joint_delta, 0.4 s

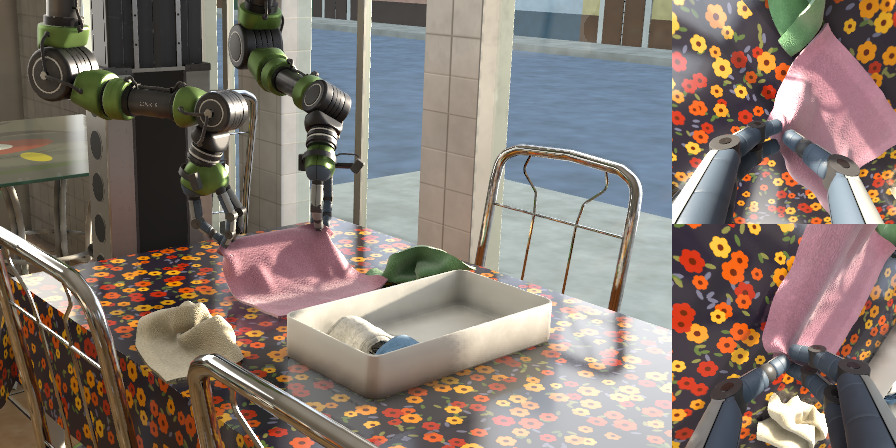R joints -32 -12 100 -3 -111 -8, 332 -62 888, 23 18 -96, 74 61 29, 0, tips 0 -2 143, 12 13 144, -12 8 148. L joints -5 -27 110 29 -53 131, 328 155 889, 0 0 -100, 74 -68 0, 1, tips 0 8 146, 12 -10 148, -12 -11 145. Torso joints 804. Base. Camera 1882 -880 1391, -79 55 -26, 57 82 2

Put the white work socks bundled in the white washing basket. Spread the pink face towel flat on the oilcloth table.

R433506414517486553500t500521487i500489495m500474486 L484446451540596446499t500472483i500525488m500518492 B500500500
